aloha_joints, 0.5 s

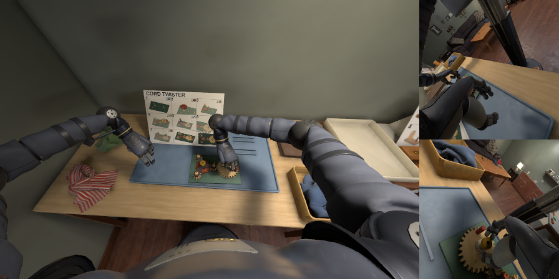R joints 66 22 -92 77 93 -104 -142, 436 -138 76, 0 0 -100, -94 -34 0, 34, tips 14 22 124, 24 71 125, 6 71 125, -10 40 66, -21 39 59. L joints 70 51 -87 85 -64 83 79, 460 240 145, 0 0 -100, 64 77 0, 38, tips 15 -21 124, 24 -73 126, 6 -74 125, -10 -41 66, -21 -39 60. Torso joints 787. Camera 124 -9 691, 60 -7 -79, -12 -99 0
[1.229, 0.885, -1.516, 1.483, -1.120, 1.442, 1.371, 0.39, 0.015, -0.021, 0.124, 0.024, -0.073, 0.126, 0.006, -0.074, 0.125, -0.010, -0.041, 0.066, -0.021, -0.039, 0.060, 1.157, 0.385, -1.614, 1.345, 1.627, -1.814, -2.485, 0.35, 0.014, 0.022, 0.124, 0.024, 0.071, 0.125, 0.006, 0.071, 0.125, -0.010, 0.040, 0.066, -0.021, 0.039, 0.059, 0.787]

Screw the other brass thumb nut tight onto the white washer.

[1.228, 0.885, -1.516, 1.482, -1.120, 1.443, 1.371, 0.40, 0.015, -0.021, 0.124, 0.023, -0.073, 0.125, 0.006, -0.074, 0.125, -0.010, -0.041, 0.065, -0.022, -0.039, 0.059, 1.154, 0.388, -1.608, 1.343, 1.633, -1.811, -2.470, 0.08, 0.016, 0.035, 0.122, 0.023, 0.059, 0.124, 0.006, 0.062, 0.124, -0.010, 0.040, 0.065, -0.021, 0.039, 0.058, 0.787]
